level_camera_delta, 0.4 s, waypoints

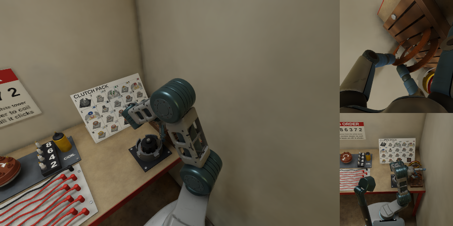R 36 576 609, 57 69 45, -64 2 77, 11, tips 0 -16 157, 124 0 138, 0 14 156, -124 0 138. Base. Camera 1565, 0 64 77, 100 0 0

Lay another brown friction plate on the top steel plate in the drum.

R500501501500500500493t500505500i500500500m500498501r500500500 B499500500
